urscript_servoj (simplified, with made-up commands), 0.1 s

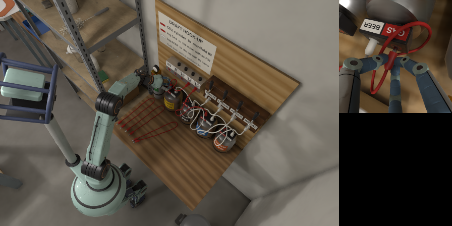R joints -22 28 87 -74 44 16, 664 101 259, 70 -40 -59, 53 85 5, 6, tips 0 -23 145, 4 2 147, -5 2 147. Torso joints 227. Base. Camera 4 -505 1444, 36 33 -87, 68 -74 0
servoj([-0.3871, 0.4804, 1.5201, -1.3000, 0.7696, 0.2849])
rq_move(244)
set_thumb([0.000, -0.023, 0.145])
set_index([0.004, 0.002, 0.147])
set_middle([-0.005, 0.002, 0.147])
set_torso([0.227])
set_base([0.000, 0.000, 0.0000])

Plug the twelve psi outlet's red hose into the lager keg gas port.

servoj([-0.3844, 0.4889, 1.5219, -1.3097, 0.7643, 0.2969])
rq_move(188)
set_thumb([0.000, 0.005, 0.129])
set_index([-0.032, -0.019, 0.108])
set_middle([0.032, -0.018, 0.109])
